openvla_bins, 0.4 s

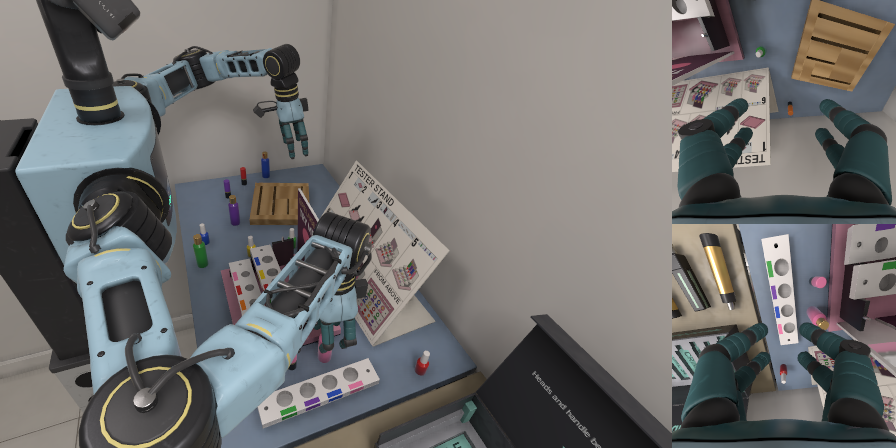R -10 194 655, -8 78 62, -27 -62 74, 32, tips 18 -24 131, 19 24 131, -19 24 131, -19 -24 131. L -113 -220 1016, 7 76 64, -29 -60 75, 74, tips 18 45 131, 19 -45 131, -19 -45 131, -19 46 131. Base. Camera 767, 7 -79 -61

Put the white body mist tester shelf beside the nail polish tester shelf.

120 195 167 128 117 119 72 128 128 128 128 128 128 128 128 128 128 128 128 128 128 128 128 128 128 169 128 128 128 128 128 128 128 128 128 128 128 128 128 128 128
